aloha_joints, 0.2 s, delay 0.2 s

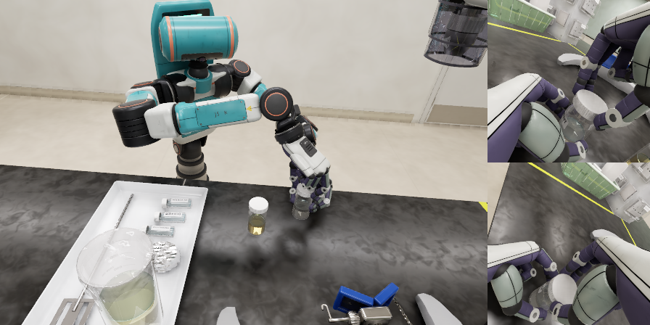R joints 118 32 -89 80 80 -73 38, 692 -98 89, 0 0 -100, 97 23 0, 35, tips 16 18 122, 24 69 123, 6 69 123, -8 28 65, -17 30 57. L joints 71 19 -51 96 32 -53 101, 692 -95 38, 24 -88 -42, -97 -26 -1, 36, tips 15 -17 122, 24 -69 123, 6 -69 123, -8 -28 64, -17 -31 56. Torso joints 226. Camera 996 -593 557, -59 55 -58, 66 75 4
[1.242, 0.336, -0.888, 1.675, 0.560, -0.918, 1.767, 0.39, 0.015, -0.017, 0.122, 0.024, -0.069, 0.123, 0.006, -0.069, 0.123, -0.008, -0.028, 0.064, -0.017, -0.031, 0.056, 2.059, 0.558, -1.551, 1.403, 1.401, -1.268, 0.661, 0.38, 0.016, 0.018, 0.122, 0.024, 0.069, 0.123, 0.006, 0.069, 0.123, -0.008, 0.028, 0.065, -0.017, 0.030, 0.057, 0.226]

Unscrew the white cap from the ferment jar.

[1.258, 0.351, -0.892, 1.650, 0.646, -0.876, 1.702, 0.23, 0.016, -0.038, 0.118, 0.023, -0.060, 0.121, 0.006, -0.059, 0.120, -0.009, -0.028, 0.063, -0.016, -0.031, 0.057, 1.936, 0.512, -1.349, 1.099, 1.819, -1.318, -0.401, 0.22, 0.015, 0.038, 0.117, 0.022, 0.058, 0.121, 0.006, 0.059, 0.120, -0.008, 0.029, 0.064, -0.017, 0.031, 0.058, 0.225]
